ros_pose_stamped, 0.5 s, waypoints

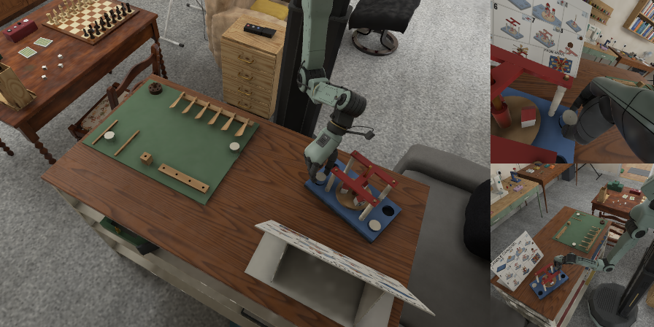R 579 228 938, 12 18 -98, 82 -58 -1, 18, tips 20 31 149, 20 83 150, 8 54 78, -13 51 69. Base. Camera 1226 194 1851, -53 -20 -82, -38 92 2
pose: {position: {x: 0.5786, y: 0.2284, z: 0.9379}, orientation: {x: -0.884, y: -0.455, z: -0.094, w: 0.056}}
gripper: {position: 0.0181}
thumb: {thumb_x: 0.0198, thumb_y: 0.0311, thumb_z: 0.1488}
index: {index_x: 0.0202, index_y: 0.0831, index_z: 0.1500}
middle: {middle_x: 0.0085, middle_y: 0.0536, middle_z: 0.0775}
ring: {ring_x: -0.0134, ring_y: 0.0506, ring_z: 0.0687}
base: {forward: 0.0000, left: 0.0000, turn_left: 0.000}

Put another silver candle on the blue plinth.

pose: {position: {x: 0.5787, y: 0.2287, z: 0.9317}, orientation: {x: -0.885, y: -0.453, z: -0.091, w: 0.051}}
gripper: {position: 0.0029}
thumb: {thumb_x: 0.0206, thumb_y: 0.0383, thumb_z: 0.1469}
index: {index_x: 0.0211, index_y: 0.0761, index_z: 0.1488}
middle: {middle_x: 0.0085, middle_y: 0.0537, middle_z: 0.0774}
ring: {ring_x: -0.0134, ring_y: 0.0507, ring_z: 0.0687}
base: {forward: 0.0002, left: 0.0000, turn_left: 0.000}
